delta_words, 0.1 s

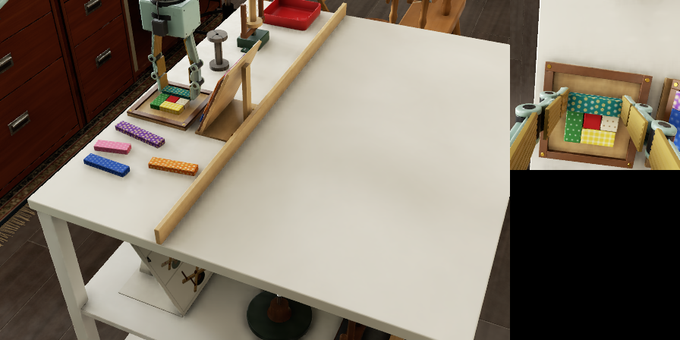R -216 872 1426, 0 100 0, 90 0 -43, 82. Base. Camera 1716, -1 63 78, 100 2 0

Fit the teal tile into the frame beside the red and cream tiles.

R down 6 near 1 tipaway 0 close 5 B500500500
